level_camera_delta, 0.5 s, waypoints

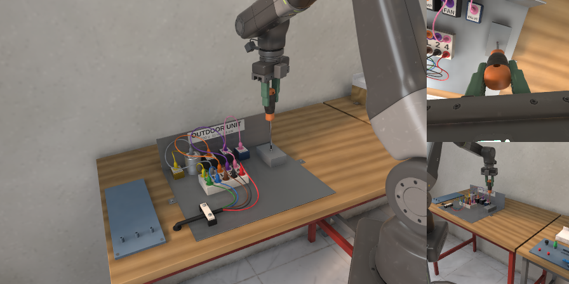R 137 346 914, -2 100 4, 75 -1 66, 31. Base. Camera 1333, -4 46 89, 100 10 0

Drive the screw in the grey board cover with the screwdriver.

R500503499500546500491 B500500500
